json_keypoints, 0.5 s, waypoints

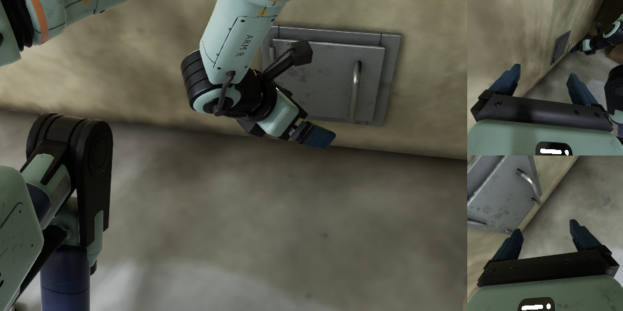R 353 -377 247, 45 -45 -77, -70 -71 0, 94. L 339 63 401, 52 -79 -33, -85 -53 -5, 94. Camera -224 -434 924, 58 17 -80, 19 -98 -7
{"right": {"points": [298.9, -322.2, 338.7, 393.5, -336.3, 246.4, 313.3, -417.1, 246.9]}, "left": {"points": [277.2, 158.1, 441.4, 291.1, 33.2, 398.5, 387.4, 93.8, 404.2]}}

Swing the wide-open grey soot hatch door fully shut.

{"right": {"points": [296.7, -320.2, 339.6, 391.1, -334.3, 247.3, 310.8, -415.1, 247.8]}, "left": {"points": [277.2, 157.9, 441.6, 291.1, 33.0, 398.7, 387.4, 93.7, 404.5]}}
